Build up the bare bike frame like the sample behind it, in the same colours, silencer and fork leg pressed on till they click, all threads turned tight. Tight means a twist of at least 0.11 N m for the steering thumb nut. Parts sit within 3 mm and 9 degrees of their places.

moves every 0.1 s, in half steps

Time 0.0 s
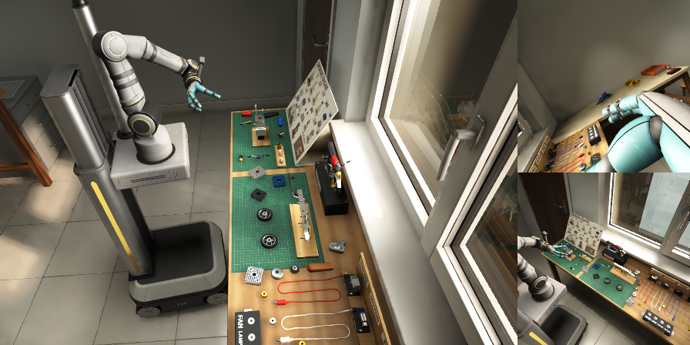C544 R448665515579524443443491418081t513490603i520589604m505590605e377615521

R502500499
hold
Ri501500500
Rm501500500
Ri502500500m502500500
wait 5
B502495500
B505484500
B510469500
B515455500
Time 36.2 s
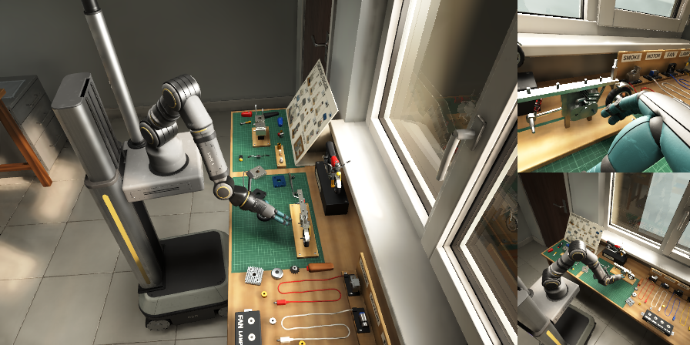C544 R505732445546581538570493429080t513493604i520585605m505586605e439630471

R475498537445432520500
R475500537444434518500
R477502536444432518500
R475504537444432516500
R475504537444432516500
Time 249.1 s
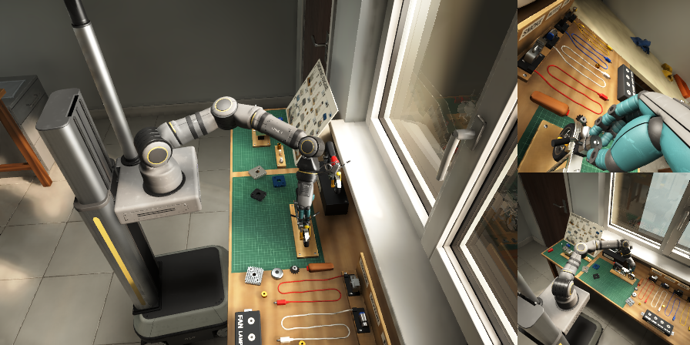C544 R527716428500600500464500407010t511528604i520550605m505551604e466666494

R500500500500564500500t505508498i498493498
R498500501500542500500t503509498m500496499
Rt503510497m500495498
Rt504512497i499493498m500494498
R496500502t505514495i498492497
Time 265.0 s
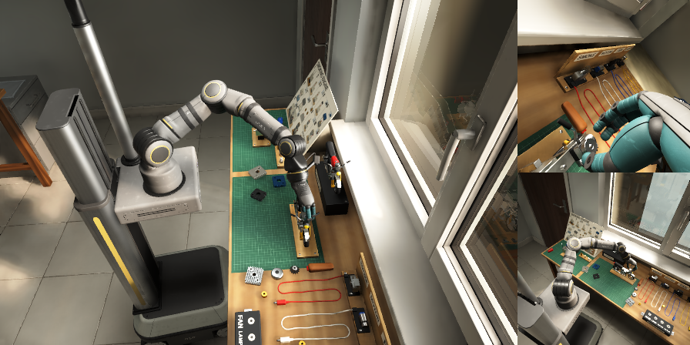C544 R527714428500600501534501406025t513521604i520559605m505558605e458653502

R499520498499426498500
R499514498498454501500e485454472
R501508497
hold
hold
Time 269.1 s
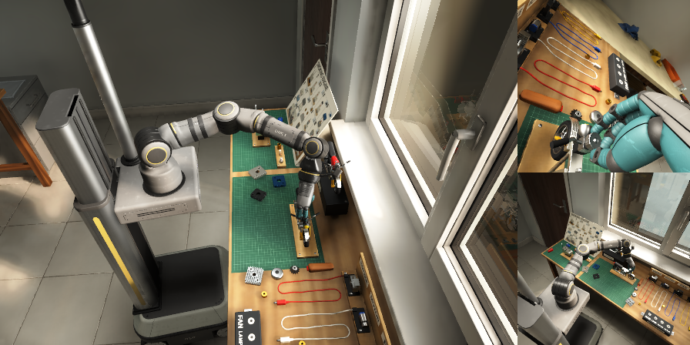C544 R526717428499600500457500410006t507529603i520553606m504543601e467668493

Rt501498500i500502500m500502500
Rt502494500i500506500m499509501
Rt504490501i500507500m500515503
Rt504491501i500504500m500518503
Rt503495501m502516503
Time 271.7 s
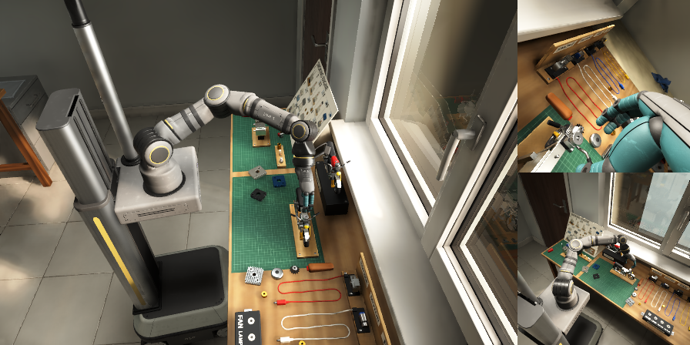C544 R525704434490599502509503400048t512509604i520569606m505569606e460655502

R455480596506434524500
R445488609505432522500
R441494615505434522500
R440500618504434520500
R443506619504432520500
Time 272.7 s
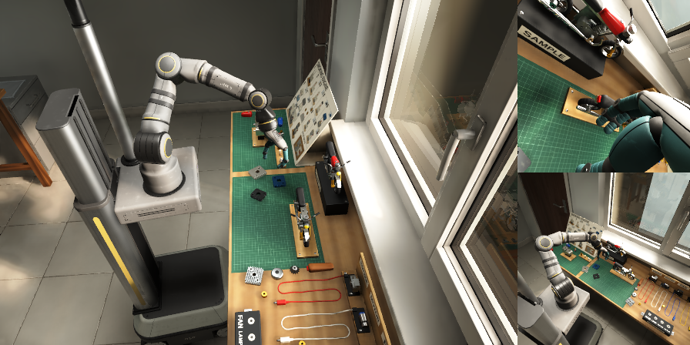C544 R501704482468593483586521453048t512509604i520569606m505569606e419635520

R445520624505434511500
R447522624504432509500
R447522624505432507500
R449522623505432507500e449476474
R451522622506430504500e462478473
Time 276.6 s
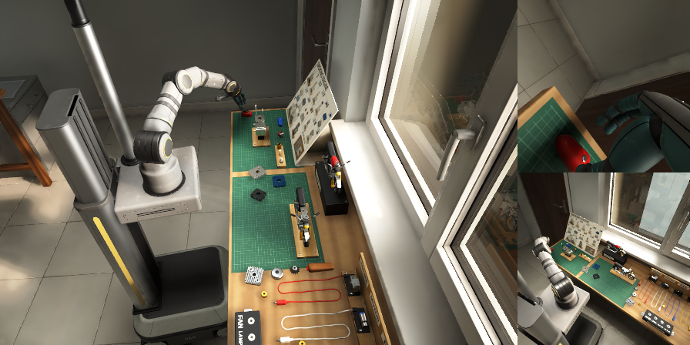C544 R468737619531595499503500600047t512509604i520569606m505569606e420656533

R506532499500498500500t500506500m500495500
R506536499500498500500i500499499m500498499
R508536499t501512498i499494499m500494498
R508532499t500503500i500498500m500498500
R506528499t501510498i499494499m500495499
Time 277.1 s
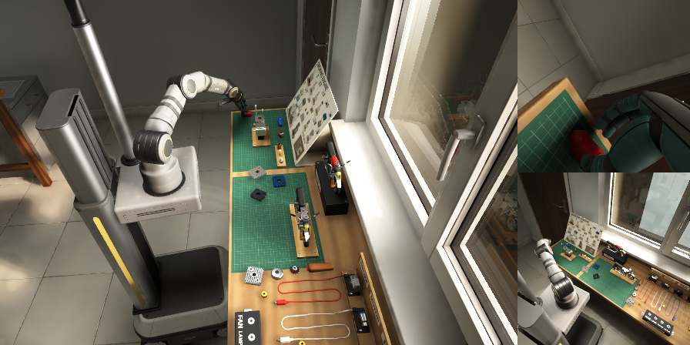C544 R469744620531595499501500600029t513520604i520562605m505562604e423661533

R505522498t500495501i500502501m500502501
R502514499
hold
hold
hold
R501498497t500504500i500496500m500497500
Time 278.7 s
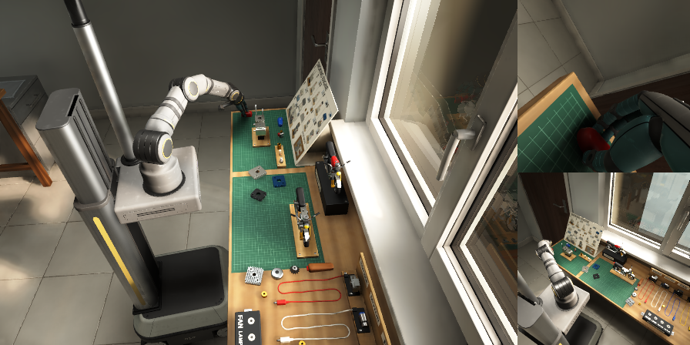C544 R470747620531595499501500600018t513524605i520554606m505555605e424663534

Ri498489496
hold
hold
R501486497
R504470498
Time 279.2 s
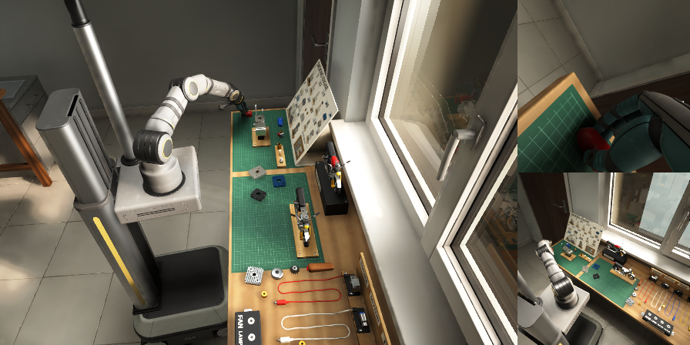C544 R470747620531595499501500600017t512525604i520553605m505555605e424663534

R518456501500506500500
R535446504500512500500
R556436497500520500500
R574426485499524498500
R589416465501530497500e503482497
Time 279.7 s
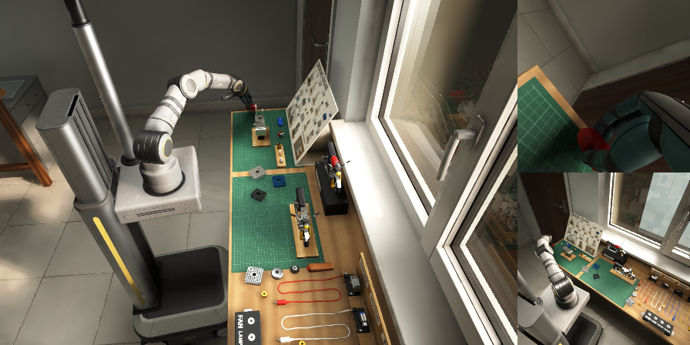C544 R478735619531595496511500599017t512525604i520553605m505555605e424661533

R601412447501534497500
R604416428502538499500
R605422415500538500500
R602432403499538498500
R597438392499538498500
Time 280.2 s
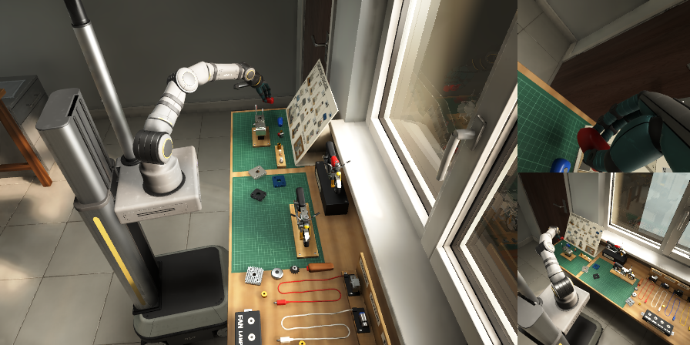C544 R499718604530595489537500593017t512525604i520553605m505555605e426653530

R590446382499538498500
R582452374500538500500t504520493m499491496
R575460369500536500500
R571466364500536500500e500462474
R563472359498536501500
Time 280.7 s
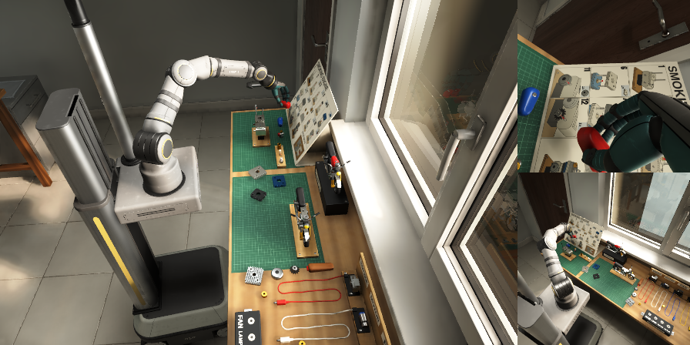C544 R517708577526595481561499580017t514525604i520554605m505554605e427643523

R556476355498536501500
R549480352498534501500
R542486348500534500500t501520493m500493497
R535492347500534500500
R530496345500536500500e501474473
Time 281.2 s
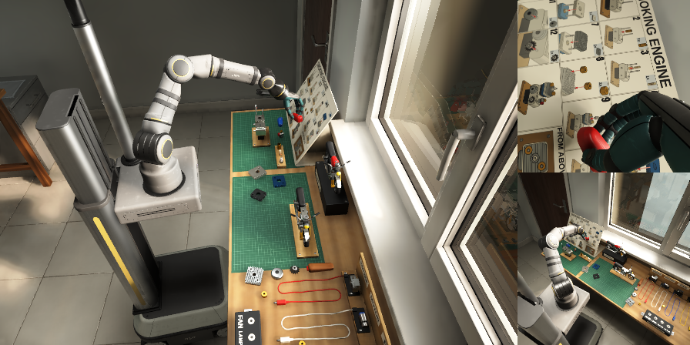C544 R527705546520595475579500561017t514525604i520554605m505554605e428635517

R523500344500536500500e500478476
R514502343498536501500
R504504345498536501500
R497508344500536500500
R491510345500536500500
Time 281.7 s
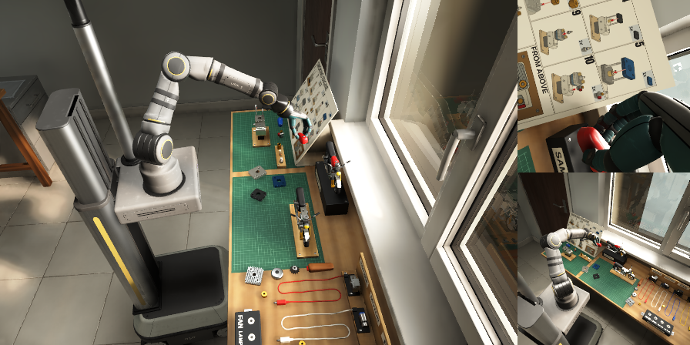C544 R529705513512595471592500538017t513525604i520554605m505555605e428630511

R487512342500534500500
R482514344501532502500
R475514345501532502500
R472514346501530502500
R474512346498528501500e516482452
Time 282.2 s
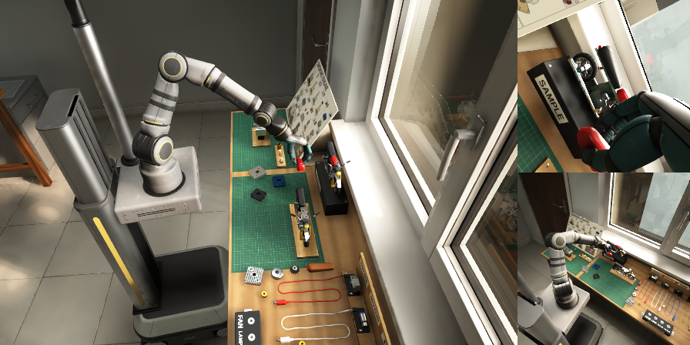C544 R525708479505595470599500515017t513525604i520554605m505555605e430625501

R493508344e531484432
R510508345500510500500e544490415
R522512351e549496402
R521520364
R512534399
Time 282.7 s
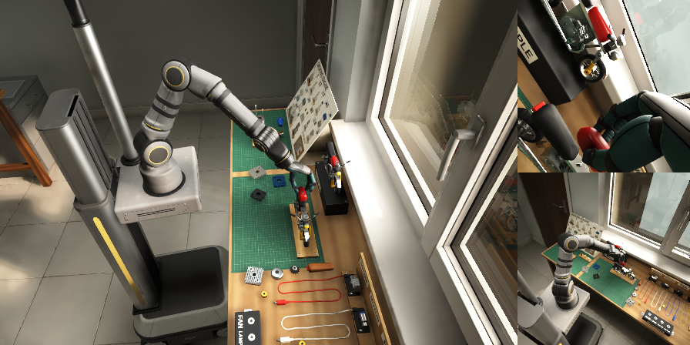C544 R525711447502595469600500507017t513525604i520554605m505555605e439623483

R506546434
R503538466
hold
hold
hold
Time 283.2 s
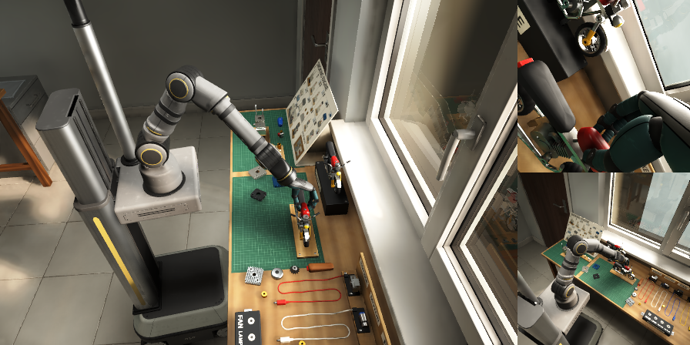C544 R526718439502595469600500507017t513525604i520554605m505555605e443624474

hold
hold
R500500500
Rt501520493
R498502501
hold
R500500500
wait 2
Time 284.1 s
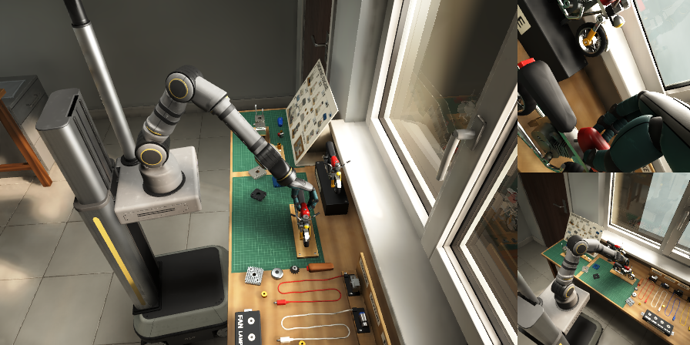C544 R526718439502595469600500507017t513525604i520554605m505555605e443624474

R501504502498500501500
R501508502
R501510502498498501500
R500508500
R500506500
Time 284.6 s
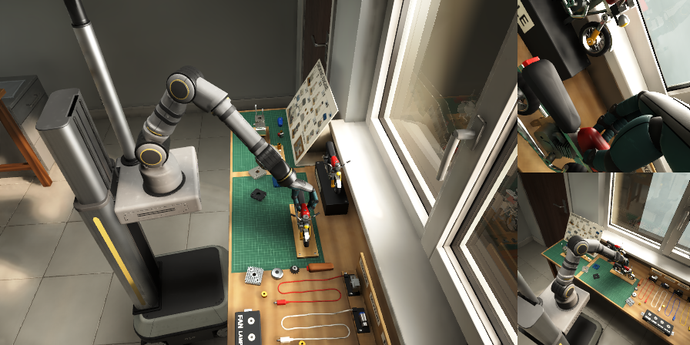C544 R526719439502595468600500507017t513525604i520554605m505555605e443625473

R500506500
R500506500
R500508500
R500510500
R502512499
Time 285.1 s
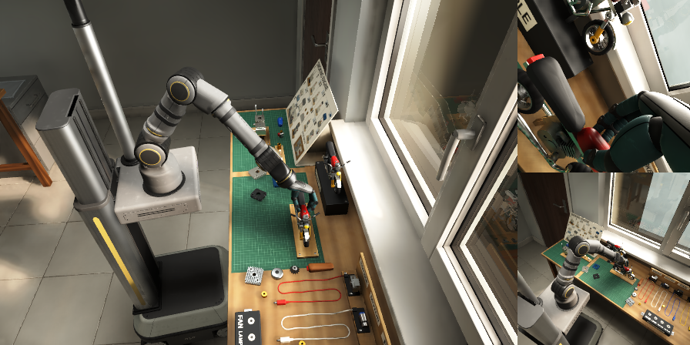C544 R526721439502595468600500507017t513525604i520554605m505555604e443625472

hold
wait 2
Rt501515496i499492498m500495499
Rt500505499i500497500m500498500
Rt500499500i500501500m500501500
Rt500499500i500501500m500501500
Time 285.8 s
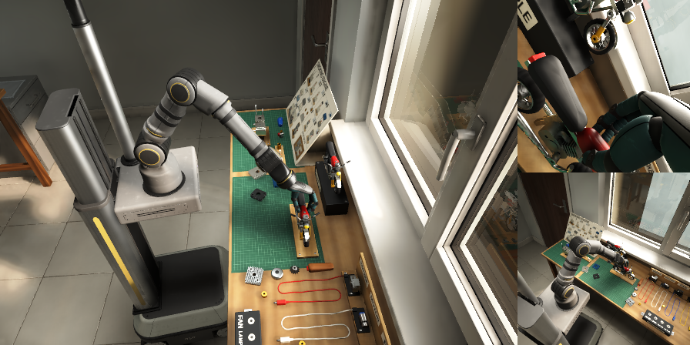C544 R526721439502595468600500507020t513523605i520555606m505555605e444625471

R500502500t500499500i500502500m500502500
Rt500498500i500503500m500503500
Rt500494500i500506500m500507500
hold
Rm500504500
Rt500499500m500500501
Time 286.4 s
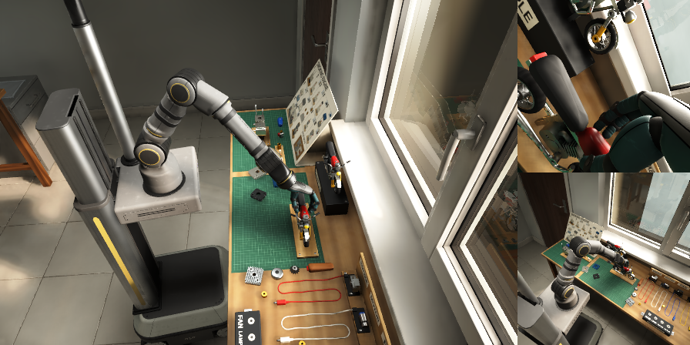C544 R526722439502595468600500508033t512517605i520561606m505563605e444625470

R500498500
R501492502
R501486502
R502476504
R500470504
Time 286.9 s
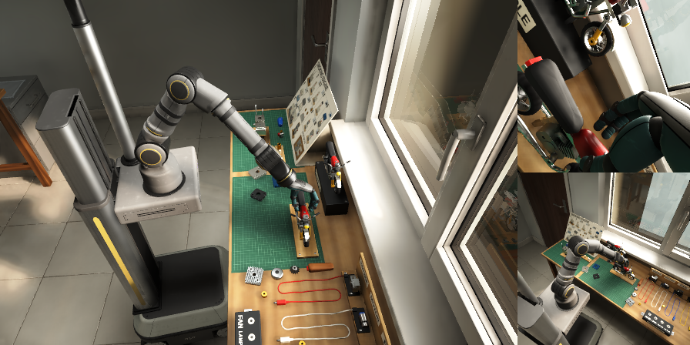C544 R526719439502595468600500508032t512517605i520561606m505561606e443625473

R500474504
hold
hold
hold
R498490501t500499500i500502500m501501500
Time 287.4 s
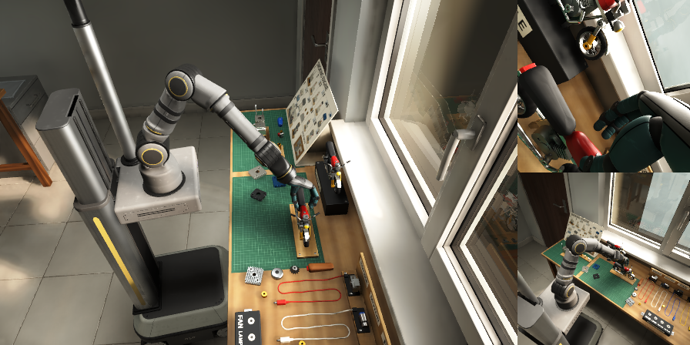C544 R526717440502595468600500507032t512517605i520561606m505561606e442624475

R496480502t500493500i500507500m501507500
R492466501t500488500i500512500m500513500
R488458503t500487500i500512500m500513500
R473454508
R456452510i500504499m500504499
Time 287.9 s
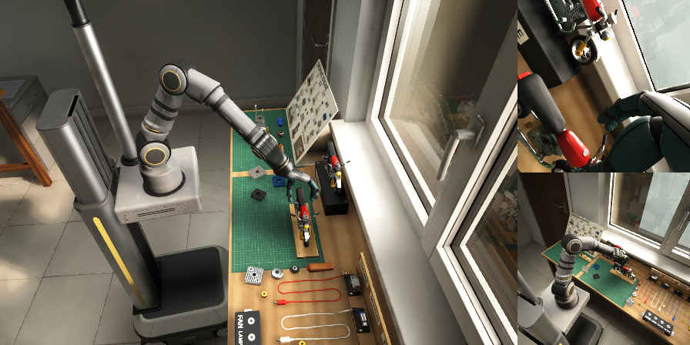C544 R523709441502595468600500508058t512504605i520574606m505575606e438621479

R441452515
R433452516
R437458517
R449466514
R468482507
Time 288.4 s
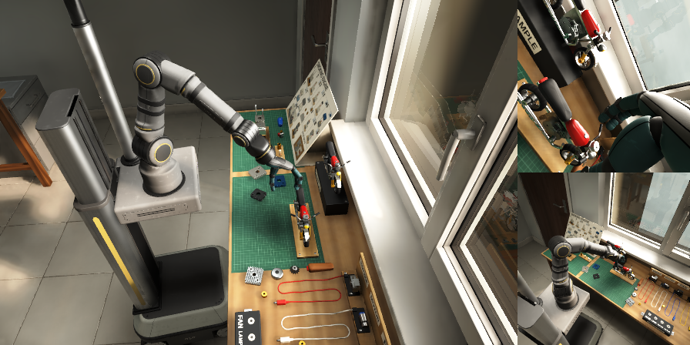C544 R510700444503595469600500508060t512503605i520575605m505576605e421615479

R486492504
hold
hold
hold
hold
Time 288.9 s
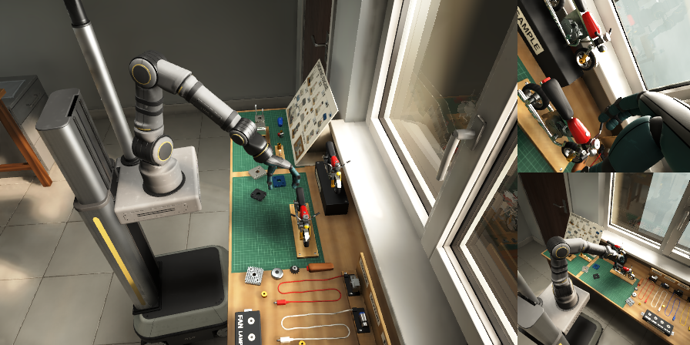C544 R509699444502595468600500507060t512503605i520575605m505576605e419615478

hold
hold
hold
hold
hold
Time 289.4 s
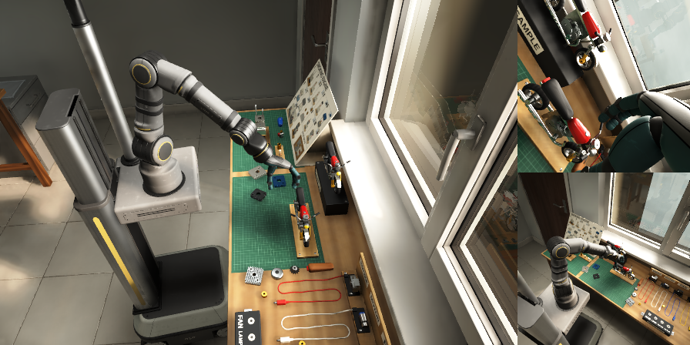C544 R509699444502595468600500508060t512503605i520575605m505576605e419615478

done
